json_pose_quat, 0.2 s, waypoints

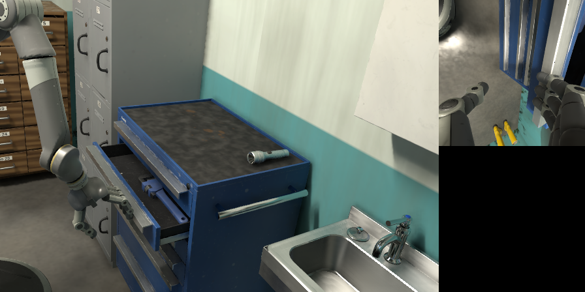R 27 -568 805, 34 -34 -88, 62 -62 48, 96, tips 0 -61 176, 30 58 178, 0 58 178, -30 58 178. Camera -962 -1060 1603, 89 16 -42, 22 -97 11
{"arm": {"position": [0.027, -0.568, 0.805], "rotation": [0.230, 0.896, 0.369, 0.093], "gripper": 0.096, "thumb": [0.000, -0.061, 0.176], "index": [0.030, 0.058, 0.178], "middle": [0.000, 0.058, 0.178], "ring": [-0.030, 0.058, 0.178]}}

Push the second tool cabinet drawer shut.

{"arm": {"position": [0.061, -0.601, 0.803], "rotation": [0.269, 0.885, 0.364, 0.110], "gripper": 0.100, "thumb": [0.000, -0.060, 0.176], "index": [0.030, 0.062, 0.177], "middle": [0.000, 0.062, 0.177], "ring": [-0.030, 0.062, 0.178]}}
